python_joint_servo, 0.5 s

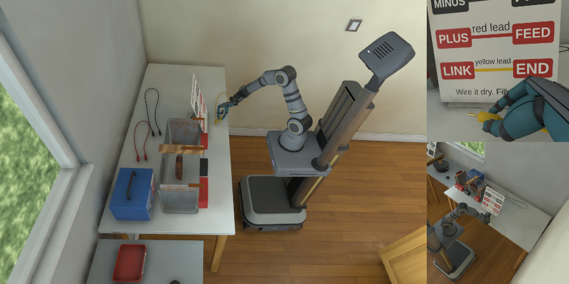R joints 49 32 1 111 -102 -56 108, 458 -175 876, 22 72 -66, 95 -30 -2, 2, tips 12 29 105, 15 49 106, 5 38 53. Torso joints 492. Base. Camera 622 895 1906, -8 -65 -76, -100 5 7
arm.servo_j([0.859, 0.554, 0.015, 1.933, -1.779, -0.986, 1.888])
arm.gripper.move(0.002)
arm.move_thumb(0.012, 0.029, 0.105)
arm.move_index(0.015, 0.049, 0.106)
arm.move_middle(0.005, 0.038, 0.053)
torso.move(0.492)
base.move(0.000, 0.000, 0.000)

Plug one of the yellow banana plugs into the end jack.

arm.servo_j([0.729, 0.314, 0.140, 2.306, -1.029, -0.631, 1.607])
arm.gripper.move(0.000)
arm.move_thumb(0.015, 0.042, 0.100)
arm.move_index(0.016, 0.036, 0.101)
